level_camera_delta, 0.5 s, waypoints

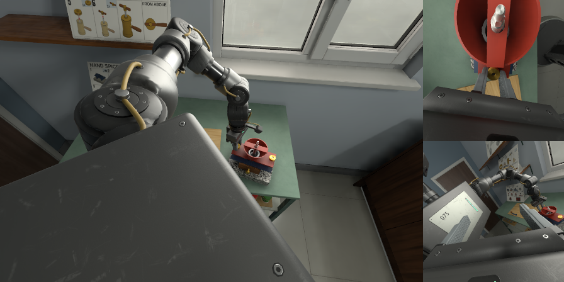R 321 225 -3, -79 7 61, 59 36 72, 110. L 117 697 482, 10 99 -5, -54 1 -84, 25. Head 60 54. Camera 827, 0 81 59, 100 0 0

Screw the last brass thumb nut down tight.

R500500500500500500500 L501500500502519499515
